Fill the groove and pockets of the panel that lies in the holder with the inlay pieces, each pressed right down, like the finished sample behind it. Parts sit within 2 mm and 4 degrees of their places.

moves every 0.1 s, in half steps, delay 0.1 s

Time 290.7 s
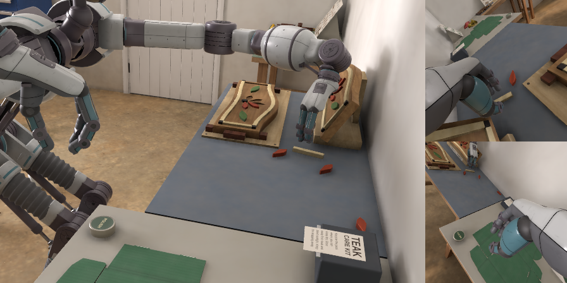C526 R438586413500600500598500522023t521536654i534579655m509580655e325598421 L577638547499600499544502590027t521466653i534418655m509419654e509589643

L500504503t500501500m501500500
Lt500499500m500499500
Lm500499500
L496504499
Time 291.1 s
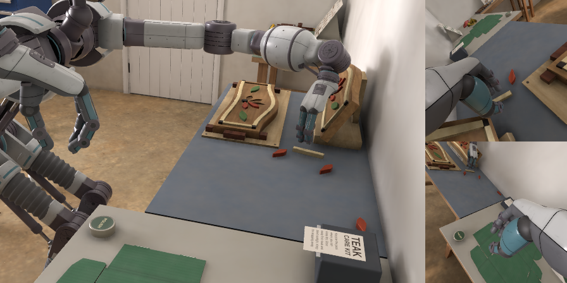C526 R438586413500600500598500522023t521536654i534579655m509580655e325598421 L577639548500600499544501590027t521466653i534419655m509419654e509589643

L482514493500502500500m500501500
L473528488t500498500i500502500m500502500
L481536492m500501500
L491536498t499500500i500501500
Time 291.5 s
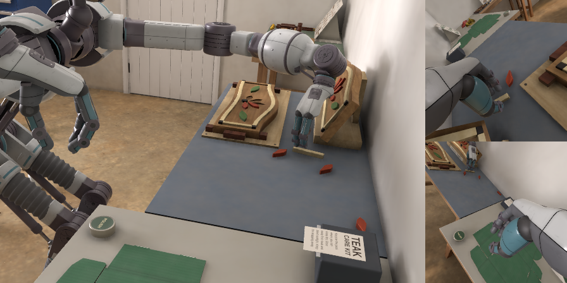C526 R438586413500600500598500522023t521536654i534579655m509580655e325598421 L573643546500600499545501589024t522464653i534420655m509420654e509591645

L498530499t500499500i500501500
L498524499t500495499i500503499m500502499e503508497
Lt500499500i500501500m500501500e502498501
L500506500i500499500
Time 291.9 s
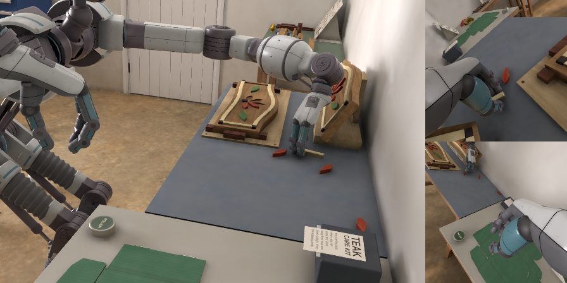C526 R438586413500600500598500522023t521536654i534579655m509580655e325598421 L572648546500600500545501590021t521463653i534422654m509421654e509595645

Li500499500
Lt500498500i500502500m500501500
Lt500496500i500505500m500505500
Lt500495500
Lt500495500i500505500m500505500
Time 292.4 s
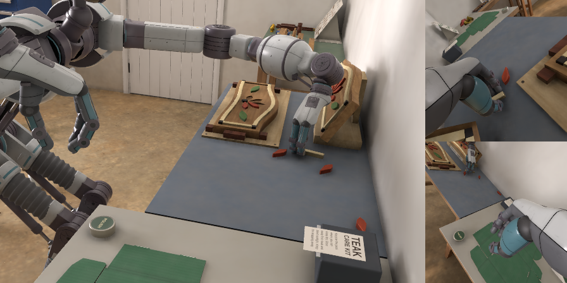C526 R437586413500600500598500522023t521536654i534579655m509580655e325599421 L572648546500600500545500590019t521462653i534424655m509422654e509594646

Lt500494500i500505500m500505500
Lt500494499i500505500m500505500
Lt500493499i500505500m500505500
Lt500495498i500501499m500500499
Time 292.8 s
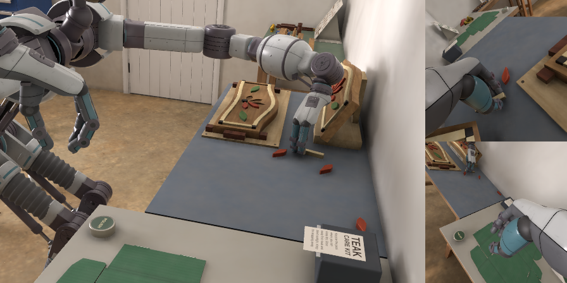C526 R437586413500600500598500522023t521536654i534579655m509580655e325599421 L572648546500600500545500590011t521460654i534429655m509428655e509594646

Lt501491498i499502499m500501499
Lt501490497m500502498
Li499503499
L498504499t501490498i499504499
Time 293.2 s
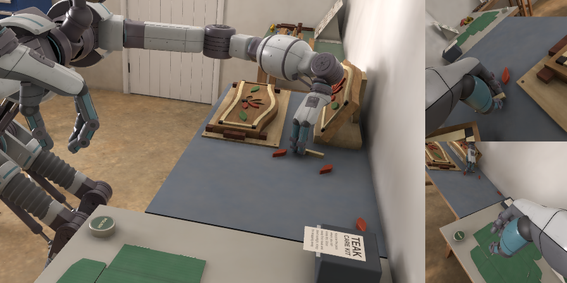C526 R437586413500600500598500522023t521536654i534579655m509580655e325599421 L572648546500600500545500590010t521459654i534429655m509428654e509594646

L498502499
Lt501491498
hold
hold
L500498500
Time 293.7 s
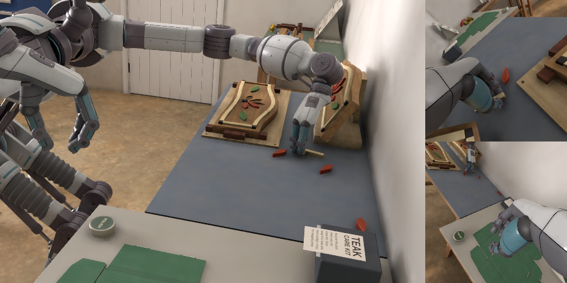C526 R438586413500600500598500522023t521536654i534579655m509580655e325599421 L572648546500600500545500589010t521458654i533429655m509428654e509594646

L500490500
L500476500
L499462502
L490442515
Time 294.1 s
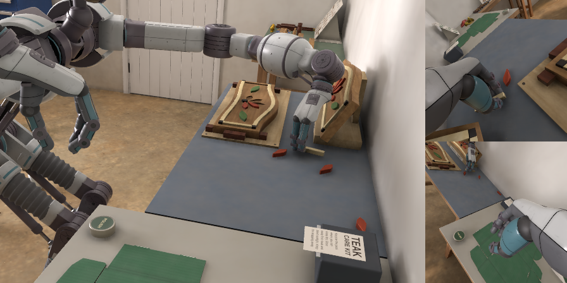C526 R438586413500600500598500522023t521536654i534579655m509580655e325599421 L572645546500600499545501589010t521458654i533429655m509428654e509593646

L481428536502498501500e493462549
L461446569500496503500e486470589
L443474598500496503500e474490626
L436494613500496503500e465502634
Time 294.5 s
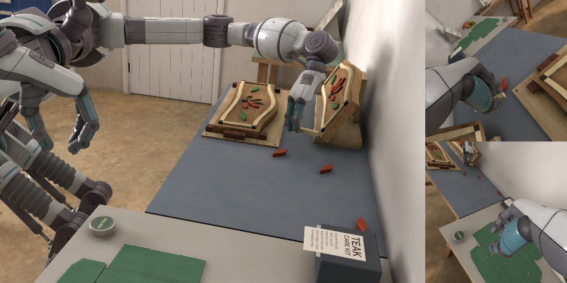C526 R438586413500600501598500522023t521536654i534579655m509580655e325599421 L566633557499600500543500590010t521458654i533429655m509428654e508587657

L435500614500496503500e456506632
L436500613499494504500e450504624
L437504614501494506500e445506618
L443500616501494506500e441504610
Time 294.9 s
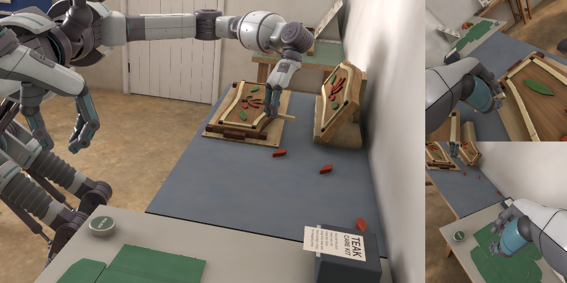C526 R438586413500600501598500522023t521536654i534579655m509580655e325598421 L552632581499600500539500592009t521458654i533429655m509428654e498587686

L448504620502494507500e436506603
L457502622501494506500e433502595
L463500624501494506500e426502590
L470502628502494504500e430504579
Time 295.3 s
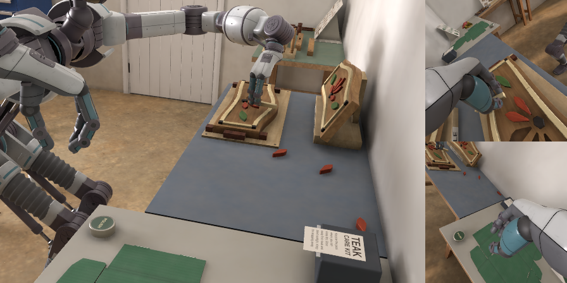C526 R438586413500600500598500522023t521536654i534579655m509580655e326599421 L541632607496600500535501594009t521458654i533429655m509428654e483588709

L480502628502494504500e432502571
L489504630502494504500e432500563
L497500630502494504500e440500551
L504502630502494504500e447502542
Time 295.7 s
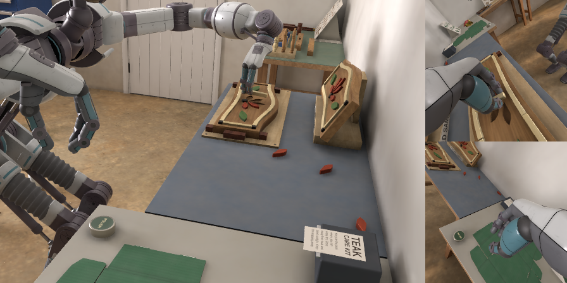C526 R438586413500600500598500522023t521536654i534579655m509580655e325599421 L537632635495600501530501595009t521458654i533429655m509428654e468588726

L511502631502494504500e458500533
L520502630502494504500e463498526
L527500628503496503500e476498517
L529502619503496503500e488502508
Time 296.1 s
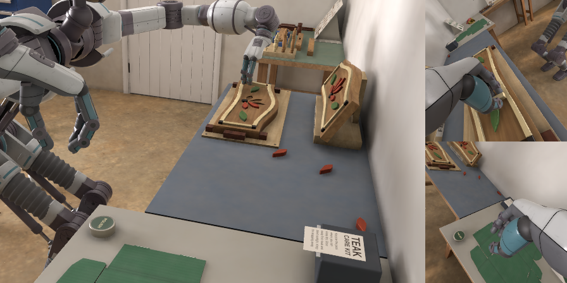C526 R438586413500600500598500522023t521536654i534579655m509580655e325598421 L540632663492600500526502597009t521458654i533429655m509428654e457588734

L529504604e495498503
L523510573503498503500
L514514540
L507510516
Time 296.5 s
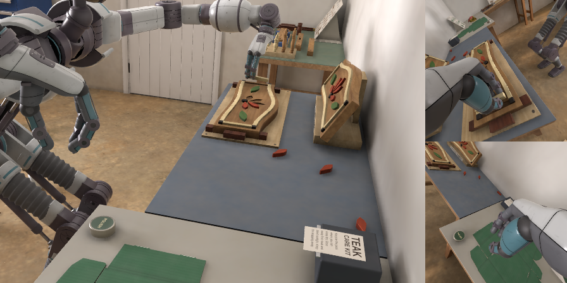C526 R438586413500600500598500522023t521536654i534579655m509580655e325598421 L545634682491600500524502597009t521458654i533429655m509428654e455588735

hold
hold
L500500500
hold
hold
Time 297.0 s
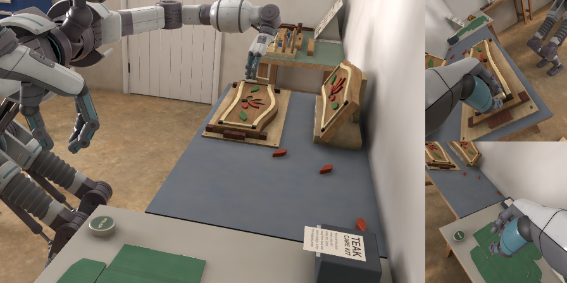C526 R438586413500600500598500522023t521536654i534579655m509580655e325598421 L546635683491600501524501597009t521458654i533429655m509428654e455589735

hold
Le500482500
Le500468500
Le500468500
Le497470500
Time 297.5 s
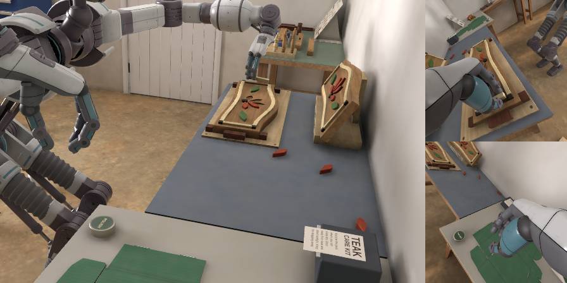C526 R438586413500600500598500522023t521536654i534579655m509580655e325598421 L546635683491600502524501597009t521458654i533429655m509428654e455585735

Le497470500
Le497470500
Le498472499
Re497498500 Le498470496
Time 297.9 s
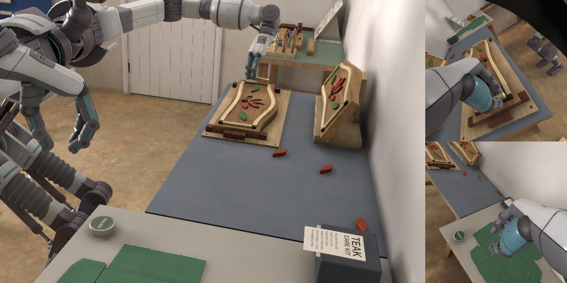C526 R438586413500600500598500522023t521536654i534579655m509580655e326599421 L546635683491600502524501597009t521458654i533429655m509428654e455579735

Le498468496
Le498470496
Le501462493
L500502500e501468493
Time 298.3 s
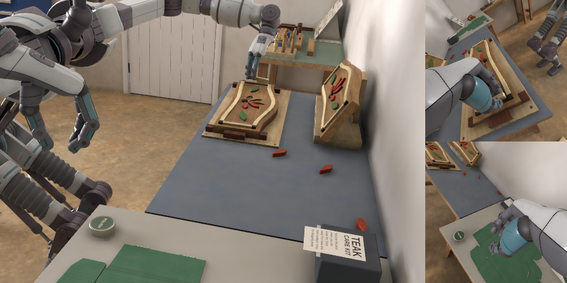C526 R438586413500600500598500522023t521536654i534579655m509580655e325598421 L546634683491600501524501597009t521458654i533429655m509428654e455572734

Le501470493
Le503464490
Le500464490
Le503460487
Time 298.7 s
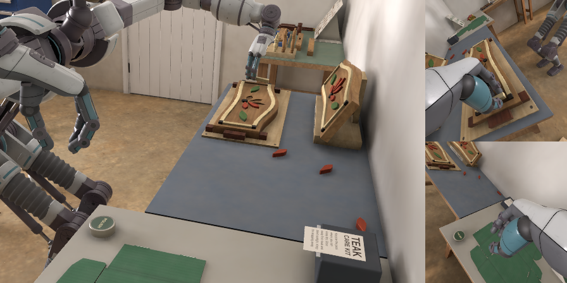C526 R438586413500600500598500522023t521536654i534579655m509580655e325598421 L546635683491600501524501597009t521458654i533429655m509428654e455565732

Le502466488
hold
hold
hold
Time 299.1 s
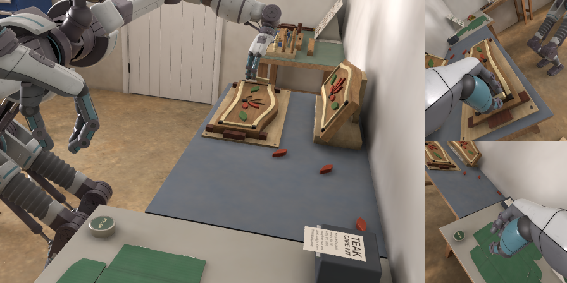C526 R438586413500600500598500522023t521536654i534579655m509580655e325598421 L546635683491600501524501597009t521458654i533429655m509428654e456558730

L499504502501498498500
L496506502501494498500e491512511
L496506502e494518511
L499508502e496518507
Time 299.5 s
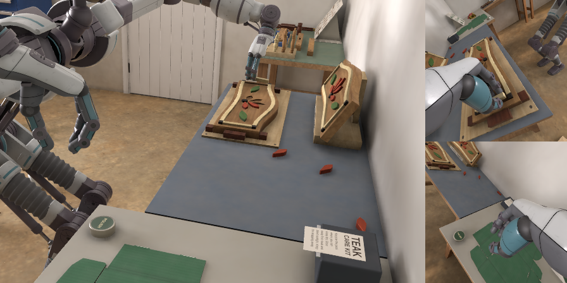C526 R438586413500600500598500522023t521536654i534579655m509580655e325598421 L545635683491600502522500598009t521458654i533429655m509428654e455560731

L500508500e502516504
L501508498e502518504
Le503514503
L502502501
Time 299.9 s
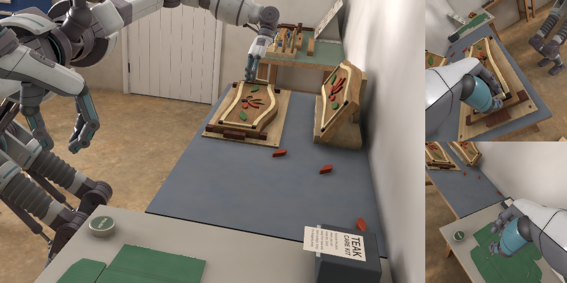C526 R438586413500600500598500522023t521536654i534579655m509580655e325598421 L545637683491600502521500598009t521458654i533429655m509428654e455563732

L503502500e503516503
L501506498e502520504
L500508500e499516504
L499504502e499514504
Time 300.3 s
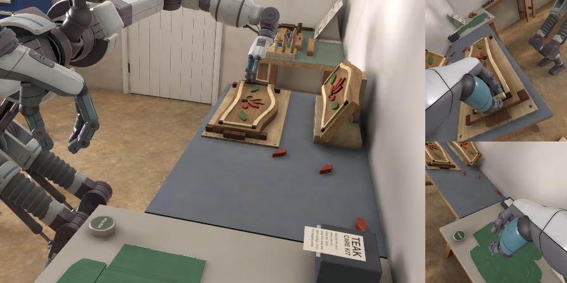C526 R438586413500600500598500522023t521536654i534579655m509580655e325598421 L546638683491600502521500598009t522458654i533429655m509428654e455566733

Le499514504
L500502500
hold
hold
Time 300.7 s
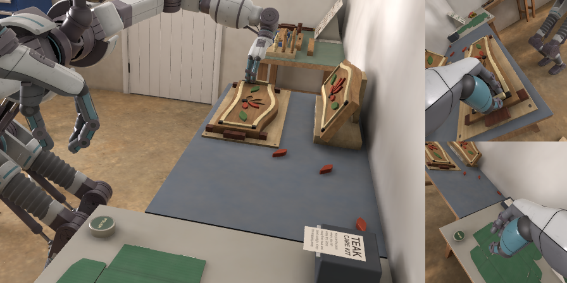C526 R438586413500600500598500522023t521536654i534579655m509580655e325598421 L546638683491600502521500598009t522458654i533429655m510428654e454569734

hold
Lt500496499i500503499m499502499
Lt500499500i500501500m500501500
Lt500501500i500499500m500499500
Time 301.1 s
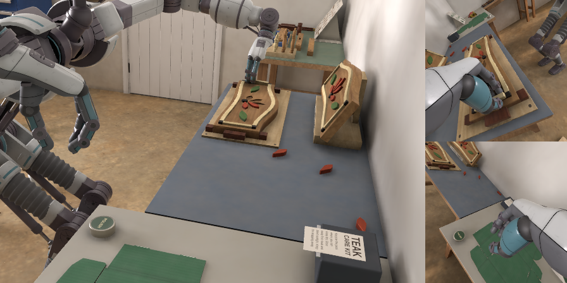C526 R438586413500600500598500522023t521536654i534579655m509580655e325598421 L546639683491600502521500598010t521458654i534429655m509428654e454569734

hold
Lt500501500i500498500m500498500
Lt500501500
Lt500505500i500495500m500495500
Lt500504500m500496500
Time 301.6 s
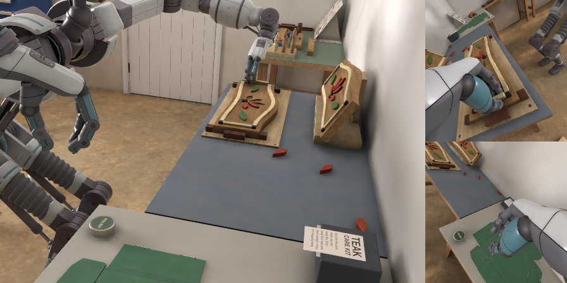C526 R438586413500600500598500522023t521536654i534579655m509580655e325598421 L546639683491600502521500598014t521460654i534427655m509426655e454569734

Lt500502500m500498500
Lt500499499
L498492499i500500499e497506503
L498476499498500496500e492516509
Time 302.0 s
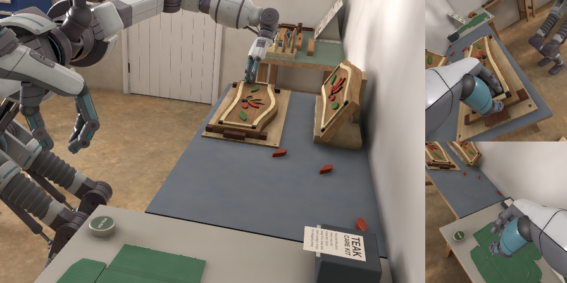C526 R438586413500600500598500522023t521536654i534579655m509580655e325598421 L546639683491600502521500598020t521463654i534422655m509422654e454569734

L508474509496502492500e492520509
L526488529496504489500e503524503
L529506531498504490500
L517524517
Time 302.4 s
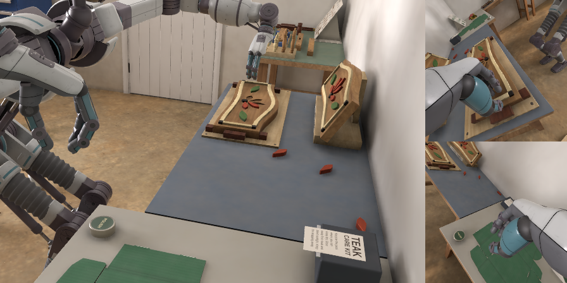C526 R437586413500600500598500522023t521536654i534579655m509580655e325598421 L548634686497600500523501597019t521462653i533423654m509423654e453573735

L505522504
hold
Lm500499500
L500504500
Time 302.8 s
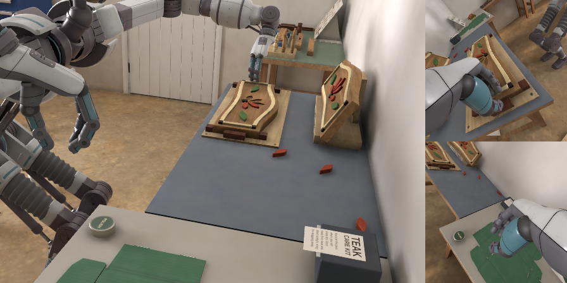C526 R438586413500600500598500522023t521536654i534579655m509580655e325598421 L550638688499600499524501597019t521462653i533423654m509423654e454574735

hold
L500498500i500499501
L500480500
L500466500
L500474500
